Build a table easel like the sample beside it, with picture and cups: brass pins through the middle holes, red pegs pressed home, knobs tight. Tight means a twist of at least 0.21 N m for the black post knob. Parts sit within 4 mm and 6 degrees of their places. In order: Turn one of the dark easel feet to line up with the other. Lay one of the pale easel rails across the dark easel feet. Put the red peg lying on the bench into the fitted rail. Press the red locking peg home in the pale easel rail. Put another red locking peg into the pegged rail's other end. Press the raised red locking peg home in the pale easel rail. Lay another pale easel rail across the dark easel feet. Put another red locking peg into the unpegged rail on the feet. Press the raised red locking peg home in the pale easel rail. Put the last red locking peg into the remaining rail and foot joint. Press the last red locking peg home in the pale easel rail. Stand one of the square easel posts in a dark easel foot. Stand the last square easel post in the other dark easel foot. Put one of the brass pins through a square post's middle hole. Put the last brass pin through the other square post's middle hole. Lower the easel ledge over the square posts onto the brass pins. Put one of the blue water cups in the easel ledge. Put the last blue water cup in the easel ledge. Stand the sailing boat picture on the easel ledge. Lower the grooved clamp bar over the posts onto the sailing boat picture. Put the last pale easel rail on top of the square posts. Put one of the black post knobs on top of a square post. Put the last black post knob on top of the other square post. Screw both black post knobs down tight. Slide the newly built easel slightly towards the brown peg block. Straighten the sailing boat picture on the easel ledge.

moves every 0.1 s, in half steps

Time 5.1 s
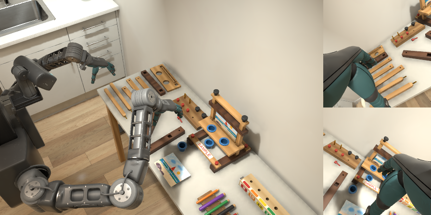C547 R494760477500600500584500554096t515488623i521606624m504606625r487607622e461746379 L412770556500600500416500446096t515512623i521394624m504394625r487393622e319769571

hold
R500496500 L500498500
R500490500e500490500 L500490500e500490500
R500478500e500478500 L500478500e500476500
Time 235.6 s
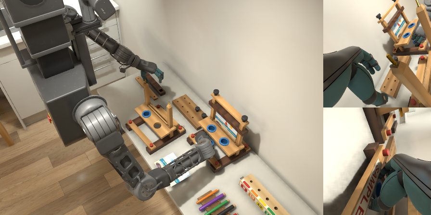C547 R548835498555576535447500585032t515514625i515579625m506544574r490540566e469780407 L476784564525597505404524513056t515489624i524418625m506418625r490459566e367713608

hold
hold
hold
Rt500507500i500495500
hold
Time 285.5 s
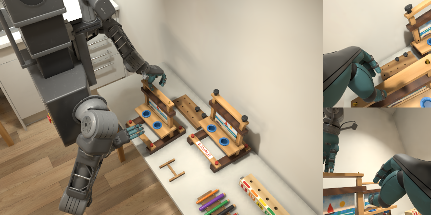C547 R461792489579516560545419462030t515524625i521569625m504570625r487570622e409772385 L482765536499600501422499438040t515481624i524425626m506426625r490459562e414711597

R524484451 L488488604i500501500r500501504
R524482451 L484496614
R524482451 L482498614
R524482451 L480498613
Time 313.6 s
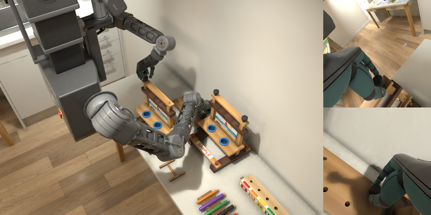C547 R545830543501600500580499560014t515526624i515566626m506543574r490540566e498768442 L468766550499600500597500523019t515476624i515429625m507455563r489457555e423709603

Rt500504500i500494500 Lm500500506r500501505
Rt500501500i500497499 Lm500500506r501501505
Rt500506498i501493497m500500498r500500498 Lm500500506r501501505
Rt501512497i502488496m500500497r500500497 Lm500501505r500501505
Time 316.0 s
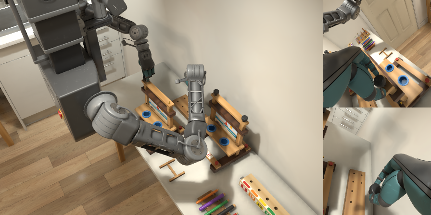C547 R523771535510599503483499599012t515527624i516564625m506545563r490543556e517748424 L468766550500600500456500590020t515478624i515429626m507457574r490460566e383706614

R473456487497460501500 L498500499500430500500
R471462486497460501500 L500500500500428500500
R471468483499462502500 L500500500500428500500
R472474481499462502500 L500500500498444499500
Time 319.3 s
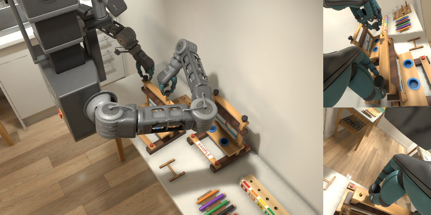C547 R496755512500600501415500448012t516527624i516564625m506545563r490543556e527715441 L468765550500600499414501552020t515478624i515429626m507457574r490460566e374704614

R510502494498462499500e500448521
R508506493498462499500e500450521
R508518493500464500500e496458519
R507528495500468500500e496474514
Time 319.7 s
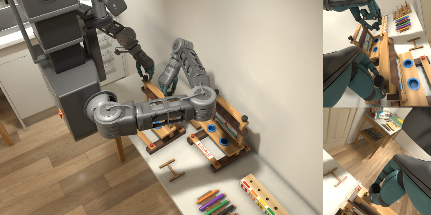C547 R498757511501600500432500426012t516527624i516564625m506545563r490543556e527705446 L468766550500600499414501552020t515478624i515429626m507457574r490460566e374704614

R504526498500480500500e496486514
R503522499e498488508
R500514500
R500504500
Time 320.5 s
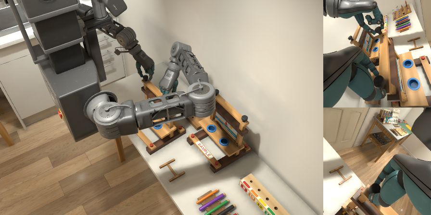C547 R499762510501600500439501421012t516527624i516564625m506545563r490543556e527702447 L468765550500600499414501552020t515478624i515429626m507457574r490460566e374704614

R492502493509500501500
R492504493
R497508498
R500512500
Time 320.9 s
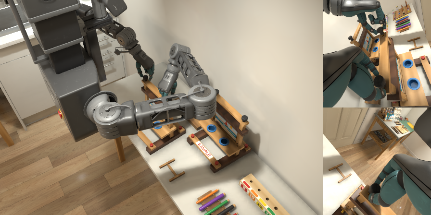C547 R497763509501600504439503421012t516527624i516564625m506545563r490543556e527703445 L468765550500600499414501552020t515478624i515429626m507457574r490460566e374704614

R500512500
R500508500
hold
Rt500512496
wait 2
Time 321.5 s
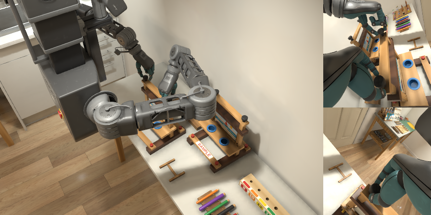C547 R498764509501600504439503421012t516527624i516564625m506545563r490543556e527704445 L468765550500600499414501552020t515478624i515429626m507457574r490460566e374704614

R502500504497508501500
R508500507495520501500
R508500507496550500500e504504481
R504502505498586499500e510504448
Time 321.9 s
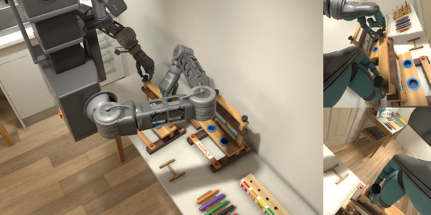C547 R499764510501600501426501433012t514527624i516564625m506545563r490543556e527704444 L468765550500600499414501552020t515478624i515429626m507457574r490460566e374704614

R502502501500606500500
R501500498502610501500e509500406 Le501498498
R501500498502612501500
R501500498502612501500e496490400
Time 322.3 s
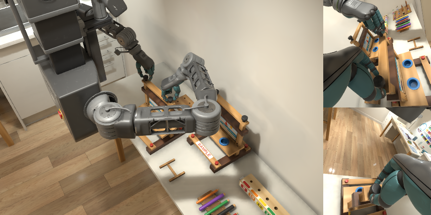C547 R499764511501600500400501505012t514527624i516564625m506545563r490543556e529705425 L468766550500600499414501552020t515478624i515429626m507457574r490460566e374704614

R500500500500612500500 Le503504499
R500502500500610500500t503513497
R500500500502600501500e483476425
R498500499503584499500e484466444
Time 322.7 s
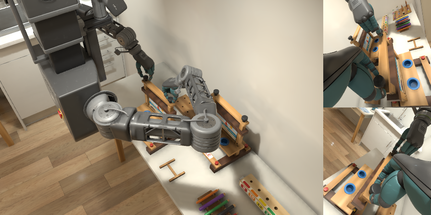C547 R499764511500600500432500574012t515527624i516564625m506545563r490543556e526700408 L468765550500600499414501552020t515478624i515429626m507457574r490460566e374704614

R498500499503574499500
R500500500500570500500e489466480
R498502499499568502500e493482484
R498502499500568500500e497514489
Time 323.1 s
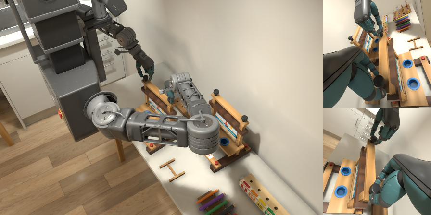C547 R499764511501600500478500597012t515527624i516564625m506545563r490543556e524694402 L468765550500600499414501552020t515478624i515429626m507457574r490460566e374704614

R498502499500572500500e503544490
R500502500500580500500e508568502 L500500500
R503500502500584500500e510574522 Le499502502
R503500502503562499500
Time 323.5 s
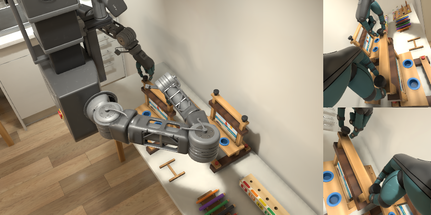C547 R498765510500600500532500595012t515527624i516564625m506545563r490543556e525706403 L468765550500600499414501552020t515478624i515429626m507457574r490460566e374705614

R502500501e503522515
R503500499500506500500e500510504
hold
hold
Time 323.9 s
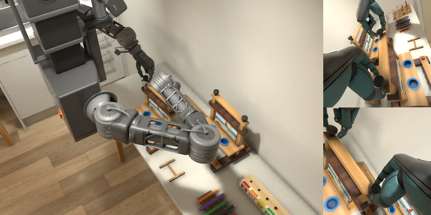C547 R499765510500600501543499590012t515527624i516564625m506545563r490543556e526709404 L468765550500600499414501552020t515478624i515429626m507457574r490460566e374705614

R500500500498498499500t503511497i501490497 L500500500502502501500
R499502497497496501500t501504499i500496499 L498500499
R501502498499496502500t500499500i500501500 L498500499502504501500
R500500500500490500500t499497500i500503500 L498500499500504500500
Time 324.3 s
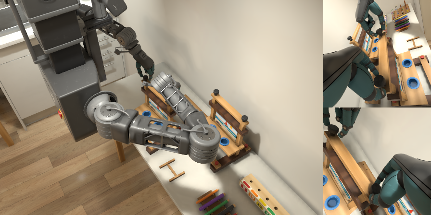C547 R499765510500600500541500591014t515526624i515565626m506545563r490543556e525709404 L468765550500600500415500553020t515478624i515429626m507457574r490460566e374705614

R500500500500464500500t499496500i500504500
R500502500500436500500t500496500i500504500e492478470 L500500500500496500500
R501500498500422500500t500499500i500504500m500499503r500499503 L501500498500494500500
R503498499500422500500m500499507r500499505
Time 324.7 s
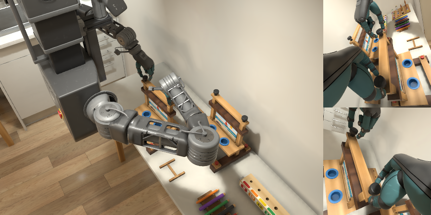C547 R499765510500600500504500600020t515522624i515570626m506544564r490543556e524706400 L468765550500600500415500552020t515478624i515429626m507457574r490460566e374705614

R500500500502422501500m500498507r500499505
R499500502502422501500t500500501m500500506r500499505
R499500502500420500500m500500504r500499505
R500500500500414500500r500499504
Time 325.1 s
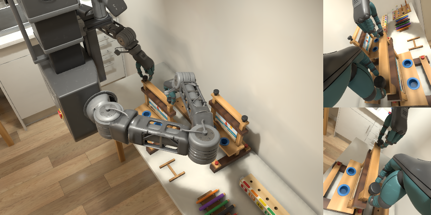C547 R499765510500600500450500586020t515523625i515571626m506543572r490541563e525707403 L468765550500600500415500552020t515478624i515429626m507457574r490460566e374705614

R500500500500408500500m500500502
R498500499500402500500
R497500501500400500500
R500500500500400500500
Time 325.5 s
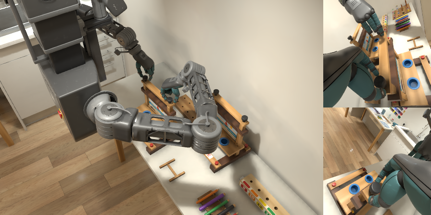C547 R499765510500600500406500534020t515523625i515571626m506543574r490541566e528711417 L468765550500600500414500552020t515478624i515429626m507457574r490460566e374705614

R502500501500400500500e506504594
R500500500500400500500
R500500500498400499500
R500502500498402499500e492492581
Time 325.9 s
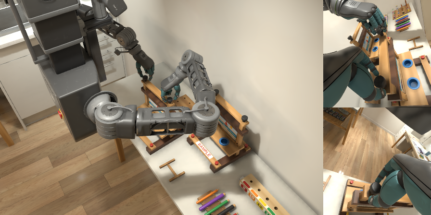C547 R499764510500600501407500463020t515523625i515571626m506543574r490541566e528713435 L468765550500600500414500552020t515478624i515429626m507457574r490460566e374705614

R500502500500402500500e490466577
R500500500501422498500e493450556
R502500501499460497500
hold
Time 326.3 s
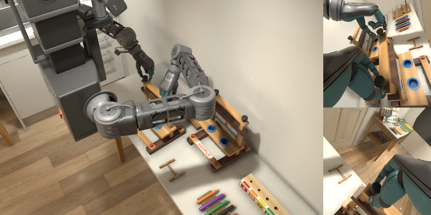C547 R499765510500600500439500421020t515523625i515571626m506543574r490541566e527706447 L468765550500600500414500552020t515478624i515429626m507457574r490460566e374705614

R501500498500500500500
hold
R500500500t500507500i499495500 Lt500495500i499505500
R500500500500502500500
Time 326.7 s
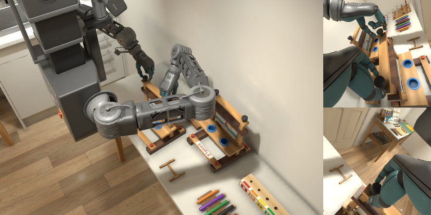C547 R499765510500600500439500421018t515524625i515570626m506543574r490541566e527706447 L468765550500600500415500552019t515477624i515430626m507457574r490460566e374705614

Rt500507500i500494500 L499500502500502500500t500495500i500506500
R500500500500502500500t500501499i500498499 Lt500495500i500505500
R500500500500502500500t502517495i503482495m500501499r500500499 L500500500500504500500t500499500i500502500
R500500500500504500500t504531487i506469487m500500497r500500497 Lt502482495i503519494m500500498r500500499
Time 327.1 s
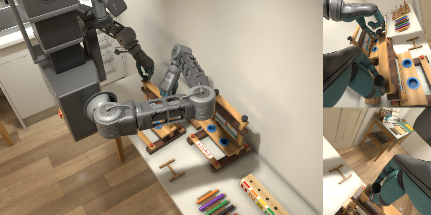C547 R499765510500600500438500422011t515529624i515567625m506543574r490541565e527706447 L468765550500600500415500553013t515473625i515434626m507457574r490460566e374705614

R500500500500522500500t506542478i508459478m500500497 L500500500500520500500t503468487i506532485m500500497r500500497
R500500500500550500500i508461479m500500497r500500497e507500467 L500500500499550502500t504465485i507534484m500500497
R500498500500570500500t505540480i508461480m500500497r500500497 L501500498499570502500t503467486i506532485m500500497r500500497
R502500501500582500500t505537482i508462481m500500497 L503500499500582500500t503468487i506531486m500500497r500500497e546518501
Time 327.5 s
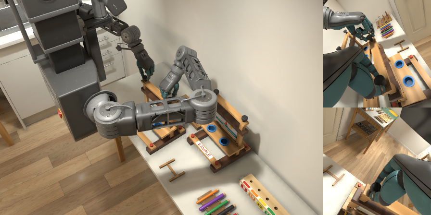C547 R499765510500600500417500444009t515531624i515566625m507543570r490541561e528706441 L468765550499600500435500576010t515471624i515436625m507456571r490460563e378705614

R500500500500592500500t504535484i506465483m500500497r500501497e509502422 L500500500500594500500t503470488i506529487m500500497
R501500498500600500500t504530487i506469487m500500497 L500500500500602500500t502473490i505527489m500500497r500500497
R501500498500604500500t504527489i505473489m500500497r500501497e501492403 L500500500500606500500t501476491i504524491m500500497
R500500500502606501500t504525491i504475491m500500497 L500500500500608500500t501479492i504522492m500500497r500499497
